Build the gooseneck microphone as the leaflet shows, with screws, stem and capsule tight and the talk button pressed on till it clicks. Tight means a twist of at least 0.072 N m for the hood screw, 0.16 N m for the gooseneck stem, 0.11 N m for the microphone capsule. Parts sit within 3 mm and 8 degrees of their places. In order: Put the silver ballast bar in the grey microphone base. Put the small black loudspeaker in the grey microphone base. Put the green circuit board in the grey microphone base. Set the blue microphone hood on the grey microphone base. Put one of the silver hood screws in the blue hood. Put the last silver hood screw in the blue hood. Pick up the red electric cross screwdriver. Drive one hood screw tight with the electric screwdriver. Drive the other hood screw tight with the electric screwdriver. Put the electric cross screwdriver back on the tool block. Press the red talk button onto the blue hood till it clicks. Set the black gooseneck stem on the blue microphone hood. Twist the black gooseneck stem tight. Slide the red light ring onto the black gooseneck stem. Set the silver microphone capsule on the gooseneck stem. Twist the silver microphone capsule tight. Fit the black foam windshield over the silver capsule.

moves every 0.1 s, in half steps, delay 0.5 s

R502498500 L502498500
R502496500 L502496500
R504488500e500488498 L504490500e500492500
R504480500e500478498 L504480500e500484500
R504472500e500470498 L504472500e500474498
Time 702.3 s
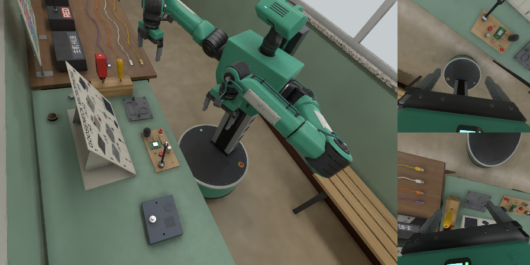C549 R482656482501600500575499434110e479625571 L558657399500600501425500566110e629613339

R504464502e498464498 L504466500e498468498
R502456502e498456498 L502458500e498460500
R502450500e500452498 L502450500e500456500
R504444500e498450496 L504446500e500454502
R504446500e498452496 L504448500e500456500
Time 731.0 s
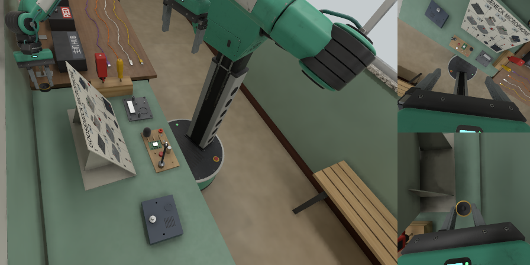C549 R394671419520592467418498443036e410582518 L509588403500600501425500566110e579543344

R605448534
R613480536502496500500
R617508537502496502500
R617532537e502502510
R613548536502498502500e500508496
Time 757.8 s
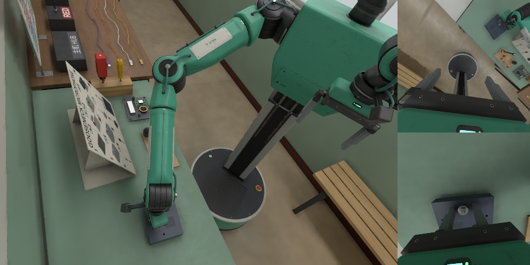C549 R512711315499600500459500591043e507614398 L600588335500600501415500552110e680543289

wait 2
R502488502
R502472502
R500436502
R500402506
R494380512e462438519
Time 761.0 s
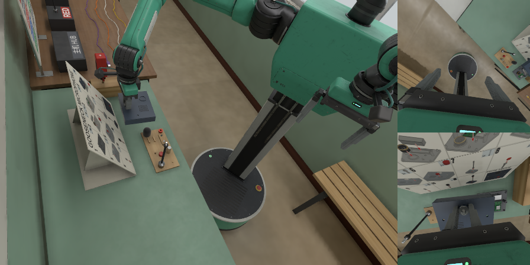C549 R471674418500600500455500590025e495574499 L600588335500600501415500552110e680543289

R499572532
R502546514
R504520504
hold
hold
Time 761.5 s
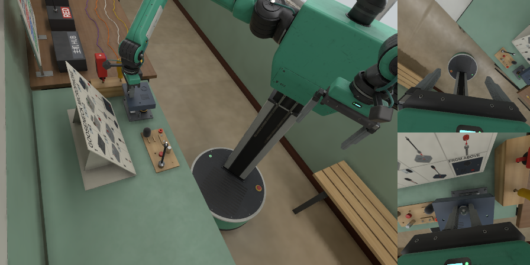C549 R469690445501600500455500589025e498571504 L600588335500600501415500552110e680544289

R502496500500498500500
hold
hold
hold
hold
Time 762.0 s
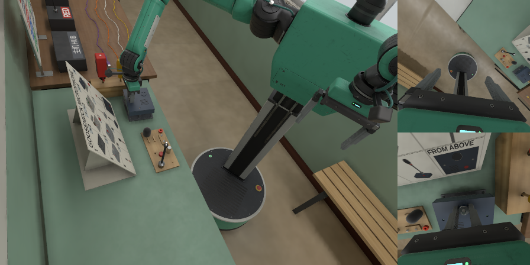C549 R469699448500600500455500589025e496574502 L600588335500600501415500552110e680544289

hold
hold
R504496500
R506496500
hold
hold
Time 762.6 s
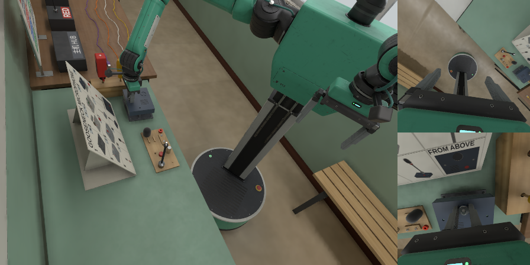C549 R469699448500600500454500589025e496574502 L600588335500600501415500552110e680544289

hold
R502500500
R500504500
R500508500
R502508500
R502508500
R502508500
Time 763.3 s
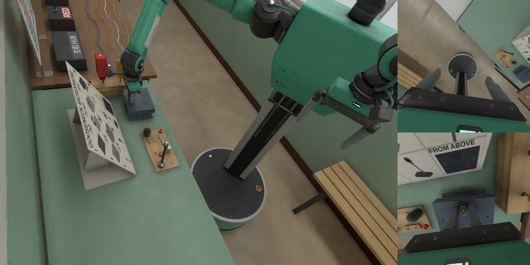C549 R470699448500600500454500589025e496574502 L600588335500600501415500552110e680544289

R502508500
R502508500
R504508500
R504508500
R504508500
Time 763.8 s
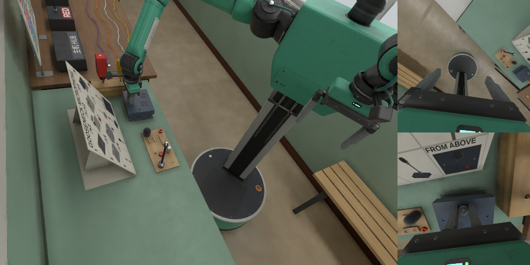C549 R469703448501600500454500589025e495575500 L600588335500600501415500552110e680544289

R502508500
R502508502
R502508502
R504508500
hold
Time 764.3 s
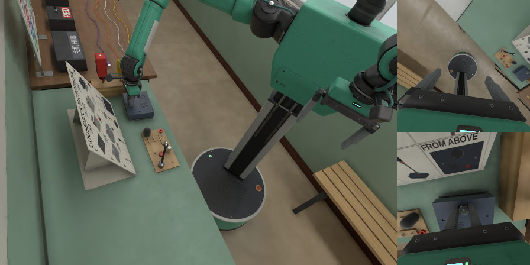C549 R469706448500600500454500589025e494577498 L600588335500600501415500552110e680544289

R504500500
R504500500500500500500
hold
R502498500
hold
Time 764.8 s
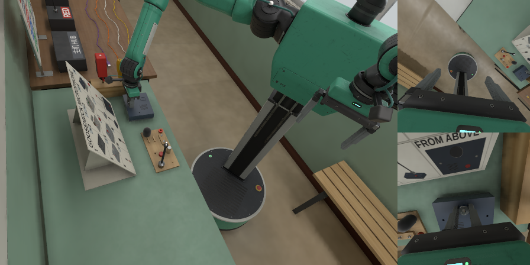C549 R469708448500600500454500589025e494578497 L600588335500600501415500552110e680543289

hold
hold
R502498500500500500511
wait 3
R504480500
R506460498
R516434490
R531416477
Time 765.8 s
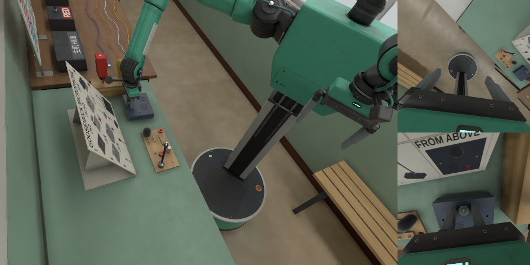C549 R469708448501600500454500589036e494578497 L600588335500600501415500552110e680544289

R555426451
R578448430
R588472418
R590486416500500500500
R592498418
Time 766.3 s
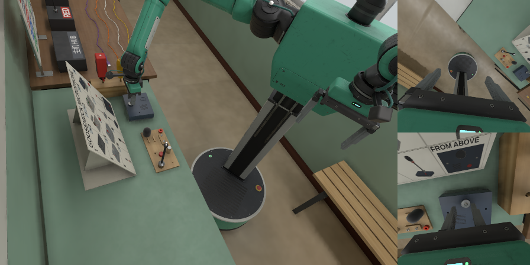C549 R472696445500600500454500589036e497572503 L600588335500600501415500552110e680544289

R594506418
R592522420
R586540424e470560413
R569562437
R549576453
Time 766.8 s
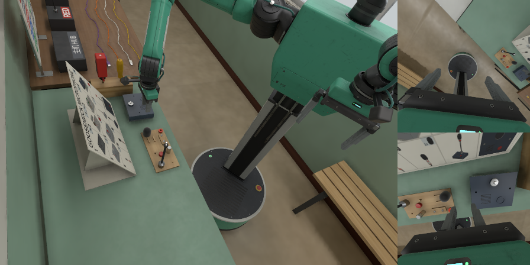C549 R494688424500600500454500589036e494576497 L600588335500600501415500552110e680544289

R531570477
R514546492
R504522500
hold
hold
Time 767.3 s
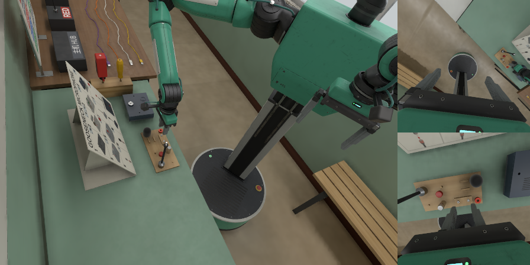C549 R513700407501600501454500589036e488589480 L600588335500600501415500552110e680543289

hold
hold
hold
hold
R504504500500500502485
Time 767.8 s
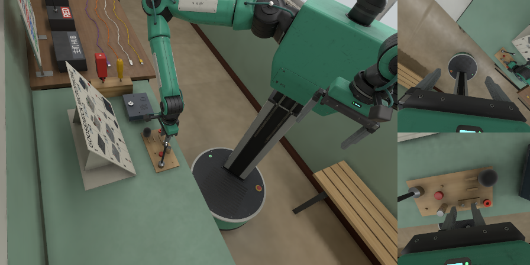C549 R515709405501600500454500589036e488597473 L600588336500600501415500552110e680543289

R504512498
R504520498498500500500
R502520500
R502514500
R502508500
hold
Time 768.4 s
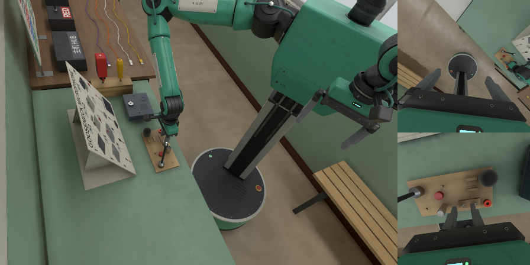C549 R515709405500600500453500589021e488598472 L600588335500600501415500552110e680543289

hold
hold
R502498500500500500479
hold
hold
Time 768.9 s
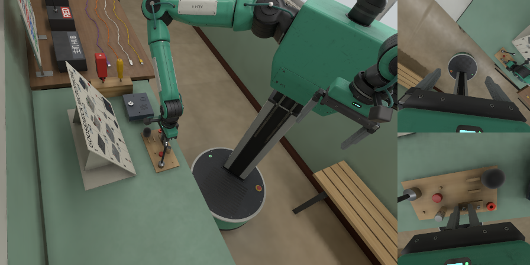C549 R515714405501600499454501589021e488600471 L600588335500600501415500552110e680543289

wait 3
R504492500
R504484500
R502472502
R498460504
R488436520
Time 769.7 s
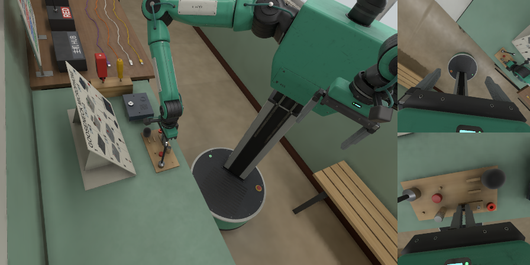C549 R515714405501600499454501589008e488600471 L600588335500600501415500552110e680543289

R471420541500502500500
R450432571502504500500
R436454591502504500500
R428474600500504500500
R424484602
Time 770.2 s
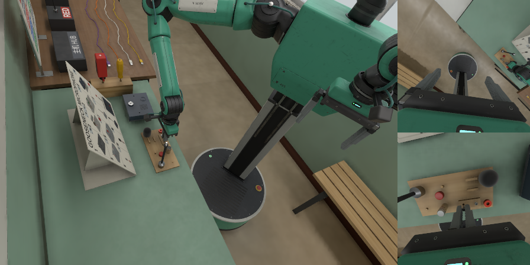C549 R515707405501600499453501589008e488597474 L600588335500600501415500552110e680543289

R424492602500504500500
R426498602
R426504602502504502500
R426510602502504502500e519476530
R430520597500504500500e514490520
